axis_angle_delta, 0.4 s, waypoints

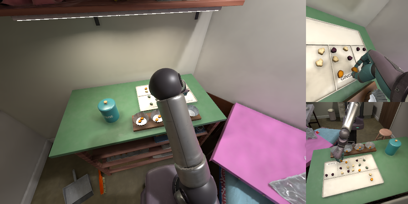R 640 -79 50, 0 0 -100, 83 -56 0, 7, tips 15 30 124, 16 60 126, 7 43 68, -10 41 60, -21 40 55. Base. Camera 22 150 691, 67 -3 -74, -5 -100 0

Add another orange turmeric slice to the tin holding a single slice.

position: -2.7 1.1 7.1; rotation: 0.03 0.01 1.00 15.2; gripper: 0.0; thumb: 0.0 0.7 -0.2; index: 0.1 -0.7 -0.2; middle: 0.0 0.1 -0.1; ring: -0.1 0.1 -0.2; little: 0.0 0.1 -0.2
base: -0.1 0.0 0.0
